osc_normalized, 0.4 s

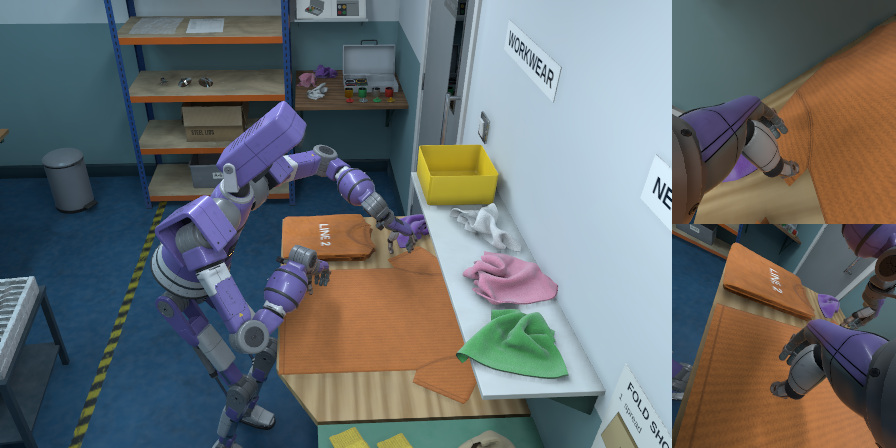R 291 95 859, 0 0 -100, 4 100 0, 38, tips 15 20 125, 21 73 126, 4 73 125, -12 74 122. L 500 398 865, 0 0 -100, -84 -54 0, 49, tips 15 -15 125, 21 -79 125, 4 -79 125, -12 -80 122. Base. Camera 932 -1293 2141, -31 77 -56, 92 38 1

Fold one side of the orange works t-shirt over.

[-0.226, 0.276, -0.065, 0.000, 0.002, 0.237, 0.21, 0.000, 0.000, 0.000, 0.000, 0.000, 0.000, 0.000, 0.000, 0.000, 0.000, 0.000, 0.000, 0.060, 0.228, -0.066, -0.002, -0.001, 0.113, -0.04, 0.000, 0.000, 0.000, 0.000, 0.000, 0.000, 0.000, 0.000, 0.000, 0.000, 0.000, 0.000, 0.000, 0.000, 0.000]
